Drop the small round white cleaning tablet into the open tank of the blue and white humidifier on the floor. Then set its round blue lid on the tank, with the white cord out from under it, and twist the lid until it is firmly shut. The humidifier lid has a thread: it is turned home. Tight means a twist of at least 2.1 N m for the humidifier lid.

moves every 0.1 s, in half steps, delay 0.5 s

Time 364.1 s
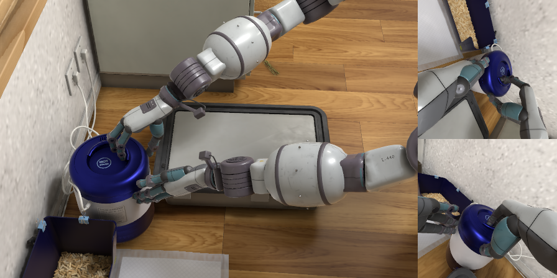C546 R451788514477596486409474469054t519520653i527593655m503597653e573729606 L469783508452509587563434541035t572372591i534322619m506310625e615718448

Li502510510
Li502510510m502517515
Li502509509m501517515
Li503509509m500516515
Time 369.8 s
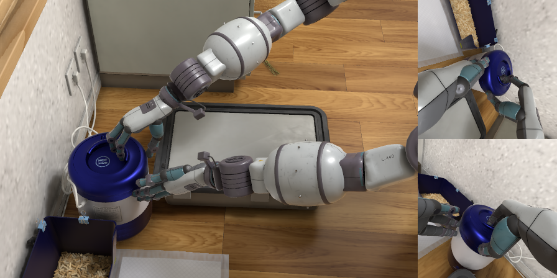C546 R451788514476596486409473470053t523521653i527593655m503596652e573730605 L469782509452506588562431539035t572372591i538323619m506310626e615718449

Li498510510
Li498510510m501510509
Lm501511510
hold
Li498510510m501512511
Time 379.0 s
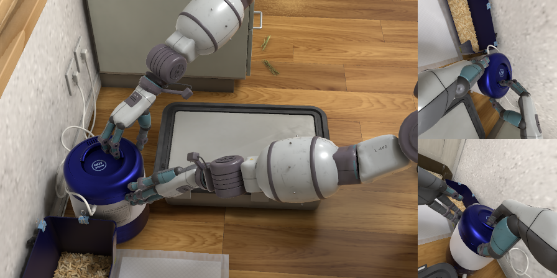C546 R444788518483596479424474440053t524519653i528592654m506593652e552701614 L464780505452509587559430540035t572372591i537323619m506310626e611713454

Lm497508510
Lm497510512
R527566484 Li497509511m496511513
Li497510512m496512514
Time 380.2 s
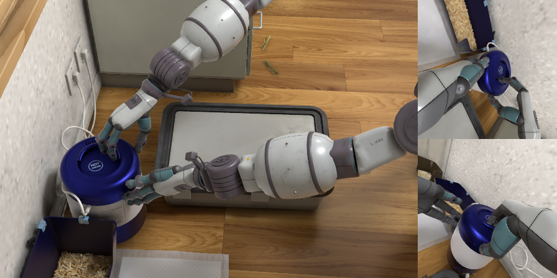C546 R444788516482596480418474449053t520521653i528594654m505597652e556708612 L463780506453508588561431539038t572372591i538320616m506307621e609712460

R508508501501498496500 L503502492503500499500i500503503m502501501
R506504502 L502500494500500500500m503499500
R506502500 L502498494i501495495m502498499
L501500496i501493492m502495496
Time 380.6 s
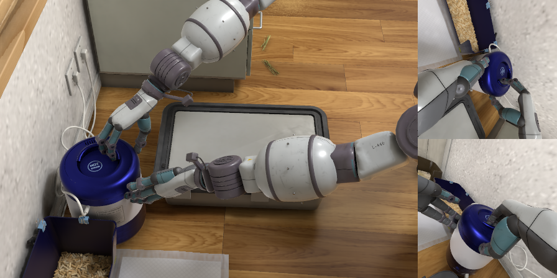C546 R443788516480596480419472449053t522522653i529595655m506597652e557709612 L464781504452509587559430540028t572372591i536329626m503319634e610712454

Li501493492m502495495
Lm500494494
Lm500496495
L501496496506496496500
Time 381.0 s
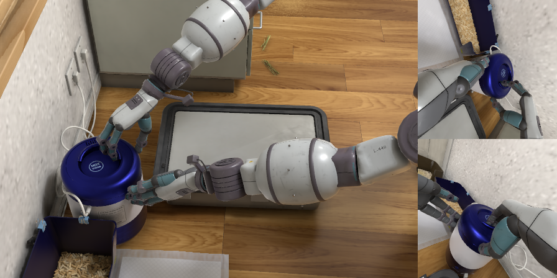C546 R444788516481596481419473448053t523521653i529594655m507596653e557709613 L464781502451510587559430541026t572372591i536331628m505319634e610712452

L505490493514490490500
L506486489522484487500
L506486489525480484500
R506504500 L505486487528480482500
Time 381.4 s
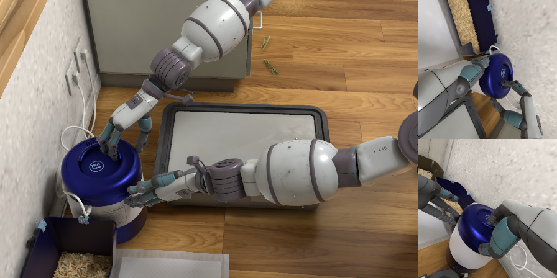C546 R444788516481596481419473448053t523521653i529594655m507596653e556708613 L464781502452509587559430540034t572372591i537323620m507311627e611713452

R509504499 L505488487528480482500
R511504498 L503490486528480481500e498480470
R512504496 L500490487528480481500e500486477
R515504493t502542488 L501492485528480482500e501492481
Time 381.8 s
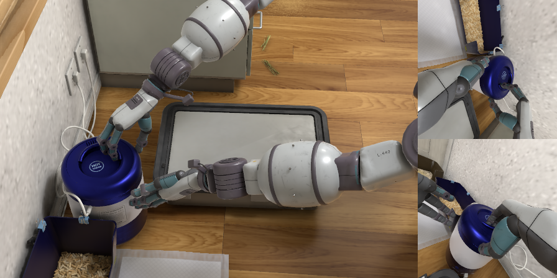C546 R444788516481596481419473448053t523521653i529594655m507596653e556708613 L465778500443503582548420536034t572372591i537323620m507311626e611710443

R516504491 L500494487528480482500e501492485
R518504492 L499496485528480481500e502498488
R518504492497498497500 L499498485528480481500e505504491
R518504492 L498502482528478482500e508508495
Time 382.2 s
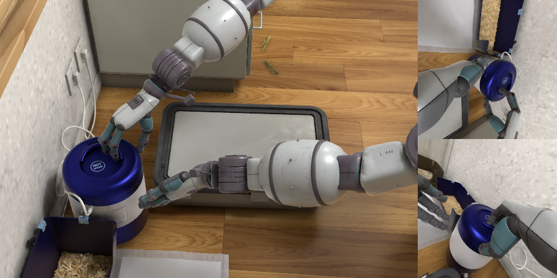C546 R445788516481596481419473448053t523521653i529594655m507596653e557709613 L465776497433496574533409526034t572372591i537323620m507311626e611707438

R518504492 L497504484528478482500e509512499
R518504492 L498506487525480484500e508514503
R516504491 L498506487524482485500
R514504490 L498506487522486487500
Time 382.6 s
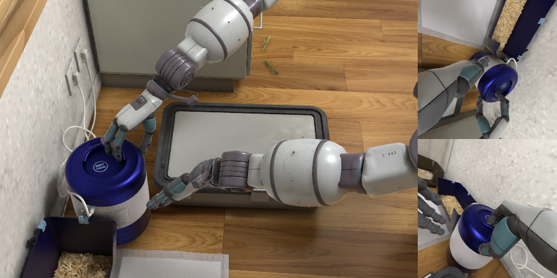C546 R447788516481596481418473449053t523521653i528594655m506596653e559710614 L464775494422493562517402510034t572372591i537323620m507311626e611705434

R514504492 L498506489517488487500
L498504493512492491500
Rt501543487 L499502497
hold
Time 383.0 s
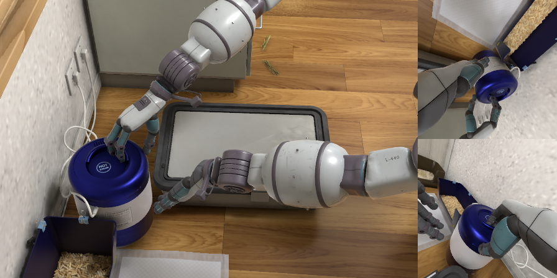C546 R449788515481596481418474449053t523521653i528594655m506595653e560711615 L463775490412493548504400493034t572372591i537323620m507311626e613707434

hold
L500500500i500502503m500503503
Li498507508m499517516
Li496506508m499519517
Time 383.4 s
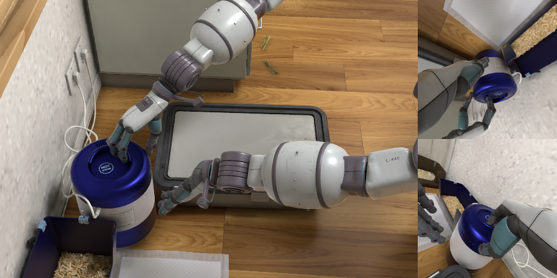C546 R451788514481596481418474449053t523521653i528593655m506595653e561712615 L463776488409495540498402482034t572372591i537323620m507311626e613708434

Li497507508m499520516
Li498508508m500515509
Li499512511m500511506
Li499514511m500508503
Li499514510m500508502
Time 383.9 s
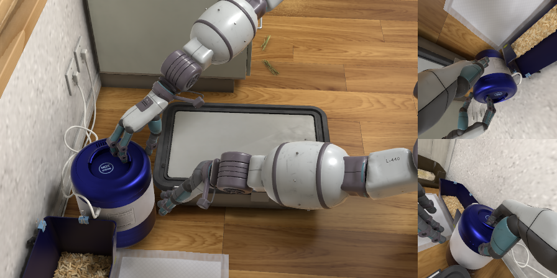C546 R451788514481596481418474449053t523521653i528593655m506595653e561712615 L463777488409495540498402482027t572372591i536327625m506321636e613708434

Li499514509m500507502
Lm500507501
Lm500506501
Rt500543487
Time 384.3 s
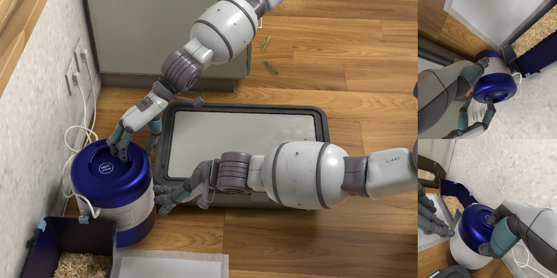C546 R451788514481596481418474449053t523521653i528593655m506595653e561712615 L463777488409495540498402482012t572372591i533339636m506340649e613708434

L499500502m500501500
R506508496497500497500 L496500511492504504500
R506512496498504495500 L492500521487508506500
R506514496500504494500 L491500524487510506500
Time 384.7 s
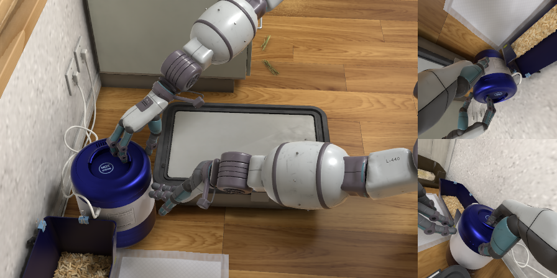C546 R451788514481596481418474449053t523521653i528593655m506595653e561712615 L463777488409495540498402482000t572372591i532355647m506350652e613708434

R506518496500504494500 L492502521488510504500
R506524496500506494500 L491500518490508505500
R505526498500506494500 L491498518494506506500m499500501
L493502514m498501502
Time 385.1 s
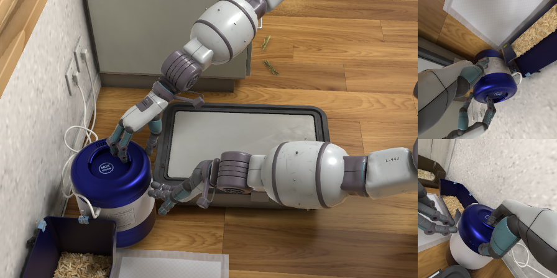C546 R451788514481596481418474450053t522521653i528593655m506595653e562713614 L462776489410494543499401485000t572372591i532355647m506353652e612708436

R507526498501500492500t506543488 Lm497503503
Lm496503502
L497500509m496505502
Lm497507502
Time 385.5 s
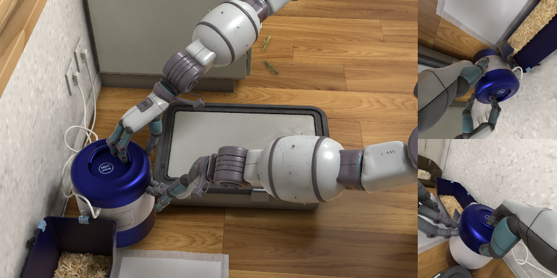C546 R451788514480596482415474454053t520521653i529593655m507596653e563716613 L462776493413496549501400494000t572372591i532355647m507352651e610707438

R511528498 Lm500507501
R510532497503498492500 L499500504m504506500
R510538495503496492500 L496500505503500503500m507504499
R512542496503494491500 Lm510500499
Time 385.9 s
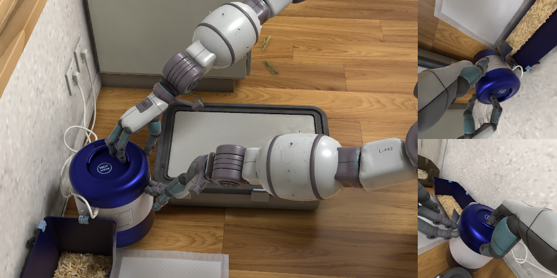C546 R450788514480596482415474455053t519521653i529593655m507597653e563716613 L461776493413497550501400496000t572372591i532355647m506351652e610707439

R512544496503494491500 L495504502m509498499
L495504502i499501500m507495500
Lm501497502
Lm495500503
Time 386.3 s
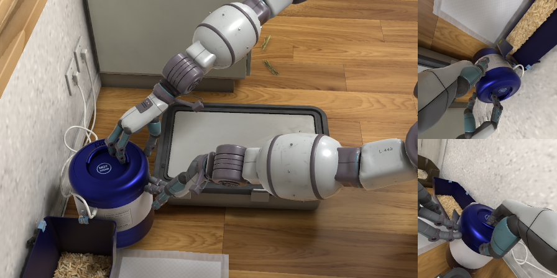C546 R450788513480596482415474454053t521521653i529594655m507597653e563716612 L461776494413495550502400495000t572372591i532355647m504356652e610708440

R517544500 Li500499500m488502503
Li500504503m486505502
R517544500502500488500 L497504503503500503500i500507504m489506500
R516546497502506488500 L496504505i501506503m501501499
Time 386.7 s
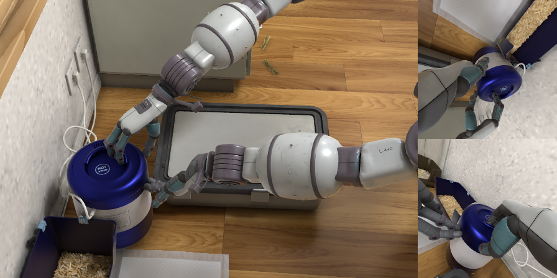C546 R449788513480596482416473452053t523523653i528596655m506597653e562716611 L461775495413495550502400494000t572372591i532356647m512351651e610708441

R517548494502510488500 L495504509505500504500m508498498
R520550492501510485500 L493502512i501504502m508497499
R520550492501510485500 L493502514504500506500i499503501
R521552490501510485500 L492500516506500506500i496500500m502499500
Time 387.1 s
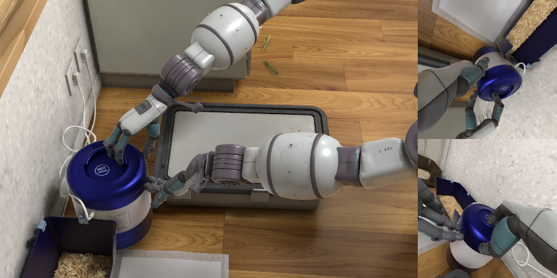C546 R449788512479596482416473452053t523523653i528596655m506598653e562716611 L461775495413495550503400494000t572372591i531356647m501353654e610708441

R521552490501508485500 Li494500500
Li491501500
Li489500499
L498502518i489500499m500500499
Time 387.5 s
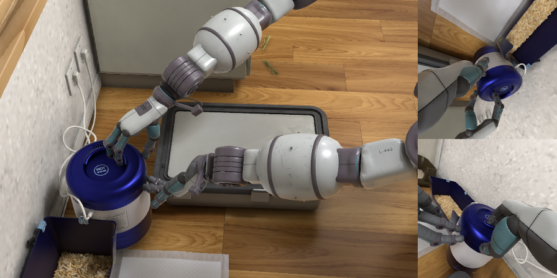C546 R449788511479596483413474458053t520524653i529596655m506599652e564720609 L460776494413494549503400493000t572372591i534358648m504353652e611709442

Li495500499m500501499
Li505497499m501504501
Li514494498m501506502
R521552495502502484500 L495502507504500506500i515491496m501508504
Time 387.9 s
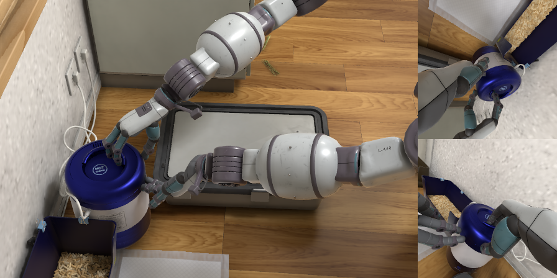C546 R449788511478596484411474464053t518524653i528596655m506600652e566723607 L460775494413493549505400494000t572372591i533356647m506352652e610709443

R522552493500508483500 L494502506504500506500i515492495m501508505
R522552493500510483500 L493502508504500506500i513495496m501508505
R522552491500510483500 L491500514505500508500i504503501
R522550491500510483500 L490500516i493510506m500506503
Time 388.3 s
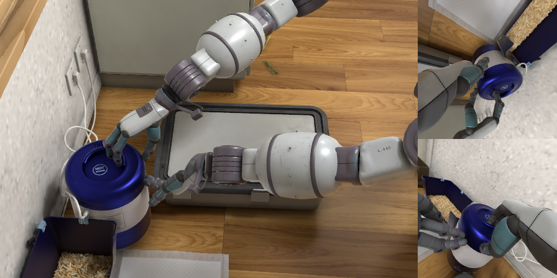C546 R449788510478596484411474464053t520525653i528597655m506600652e566724606 L460775496413492549505400492000t572372591i525356647m506351650e611710444

R522550491498510482500 L488498515i485508505m500505502
L490494516505500510500i485508504m500503500
R524550494500502483500 Li486509504m501502499
Li490510503m501503499
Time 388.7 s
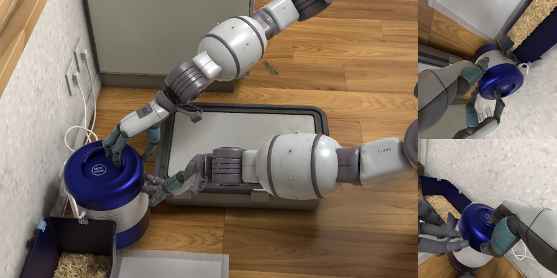C546 R449789510478596484408474470053t519526653i529598655m506602652e568727603 L460775496414492550504401491001t572372591i543348642m506353653e611711446

Li498508504m501504500
L493498512507498509500i508505503m501505502
Li513502502m501506504
Li514497500m501504505
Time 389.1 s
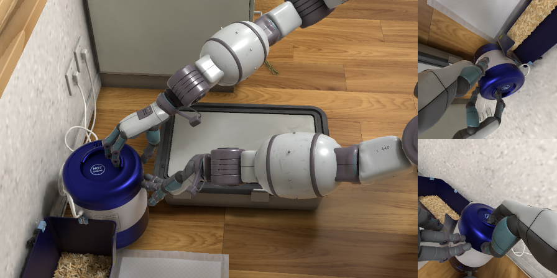C546 R449789509477596485407474476053t517527653i529598655m507603652e570730601 L459776497414491550505401491000t572372591i527357648m506352652e611711448

R522548497499496485500 L497498509502500507500i514494498m500499502
R518544498500494489500 L499498508500500506500i515492496m499495499
R515536501499494491500 L502500505498498506500i515491494m499495497
R510526502498492493500 L506504502497498503500i510491494m499497498
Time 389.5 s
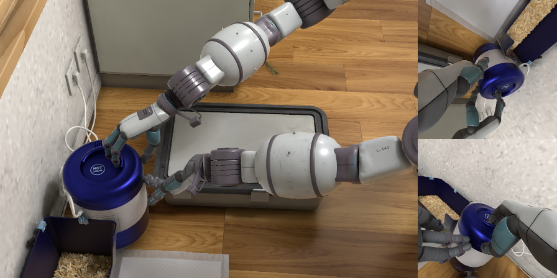C546 R449789509477596485406474476053t518527653i529599655m507603652e570730601 L459776497414490550505401490000t572372591i522362649m506353650e611711448

R508516503499494496500 L506504502496500501500i500492496m500500499
R506508502499496496500 L508504503496500499500i488495497
R504504501498496495500 L508504501496500499500i485501500
R501502503 Li486507503
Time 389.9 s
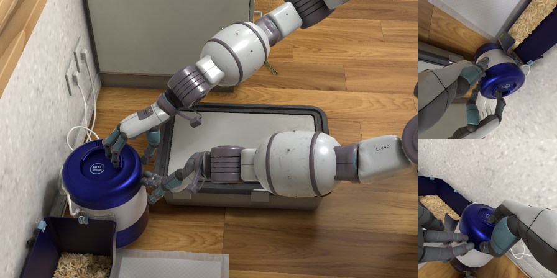C546 R449789509476596485407473475053t522527653i529599655m506601652e570730601 L459775498414491550504401490000t572372591i535356648m506355654e610711447

R501502503 L503502499498500499500i497507504e504502495
Rt505542487i500469492 L503502499i503504503
Li505501501
R502502501
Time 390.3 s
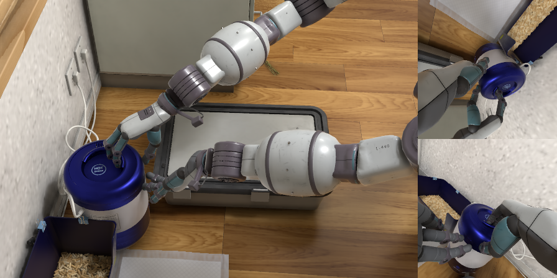C546 R449788509476596486408473472053t522524653i529597655m507599653e569729602 L460776498413493549504400493001t572372591i538349643m506352652e610708443

Li502500500
Li501498499
hold
L499498502
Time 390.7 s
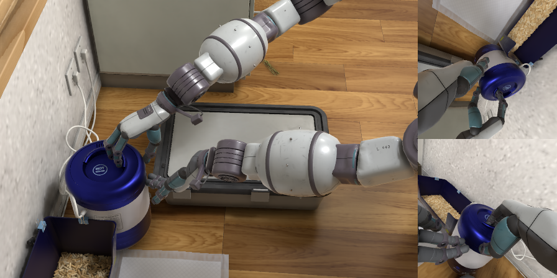C546 R449788509477596485408474470053t521522653i529595655m507597653e568728604 L461776498413495549503400495000t572372591i528355647m506352652e610708441

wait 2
Rt506543487m499484498
hold
Li502491495m500483493
Li504491495m501478489
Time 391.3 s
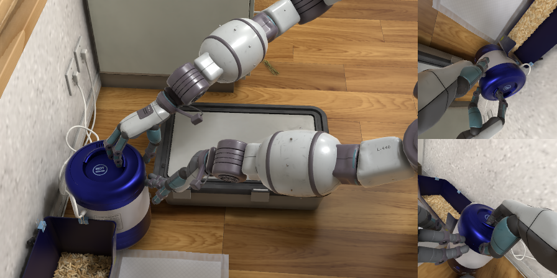C546 R449788509477596485408474470053t521522653i529595655m507597653e568728604 L461776498413495549503400495000t572372591i531358648m506352652e610708441

Li503491495m501479488
Li502492494m500482487
Li501492494m500487491
Li501491493m500491493
Rt507543487 Li501488490m500493495
Li501488489m500494495
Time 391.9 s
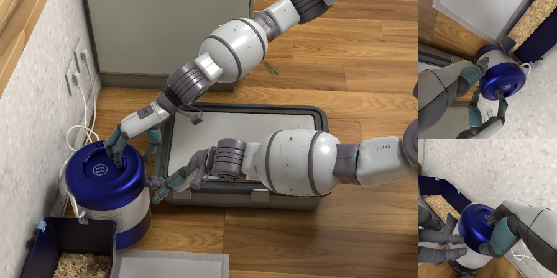C546 R450788509477596485408474470053t521522653i529595655m507597653e568727604 L461776498413495549503400495009t572372591i534350644m506334644e610708441

Li501488489m500495495
Li501489489m500496497
hold
Li501497496
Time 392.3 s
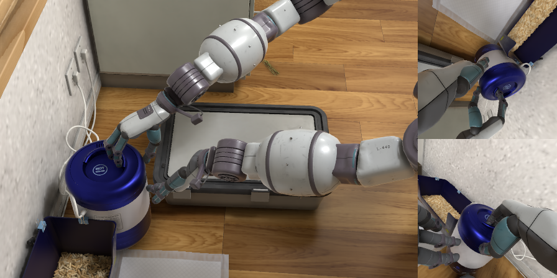C546 R450788509477596485408474470053t521522653i529595655m507597653e568727604 L461776498413495549503400495021t572372591i535341638m506319633e610708441

Li501498497m500501500
Li501498497m500499498
R504502506498498499500 L500498500i500496494m500500499
R507502511500494500500t508543487 L500494500501500503500
